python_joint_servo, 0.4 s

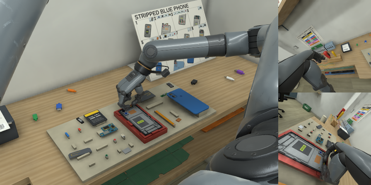R joints 11 66 -24 97 90 -52 -44, 528 -352 37, 1 -1 -100, 59 81 0, 3, tips 17 31 107, 25 58 109, 6 44 68, -13 41 60. L joints 59 75 -25 130 75 -98 61, 517 194 447, 0 0 -100, -100 0 0, 96, tips 17 13 122, 29 -106 123, 6 -107 125, -18 -107 121. Torso joints 738. Base. Camera 125 413 662, 36 -76 -55, -90 -43 1
right.servo_j([0.195, 1.151, -0.427, 1.700, 1.563, -0.906, -0.774])
right.gripper.move(0.003)
right.move_thumb(0.017, 0.031, 0.107)
right.move_index(0.025, 0.058, 0.109)
right.move_middle(0.006, 0.044, 0.068)
right.move_ring(-0.013, 0.041, 0.060)
left.servo_j([1.036, 1.301, -0.429, 2.265, 1.309, -1.717, 1.071])
left.gripper.move(0.096)
left.move_thumb(0.017, 0.013, 0.122)
left.move_index(0.029, -0.106, 0.123)
left.move_middle(0.006, -0.107, 0.125)
left.move_ring(-0.018, -0.107, 0.121)
torso.move(0.738)
base.move(0.000, 0.000, 0.000)

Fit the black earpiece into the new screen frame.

right.servo_j([0.199, 1.142, -0.432, 1.685, 1.567, -0.909, -0.794])
right.gripper.move(0.000)
right.move_thumb(0.018, 0.034, 0.107)
right.move_index(0.025, 0.056, 0.107)
left.servo_j([1.037, 1.300, -0.430, 2.264, 1.309, -1.717, 1.071])
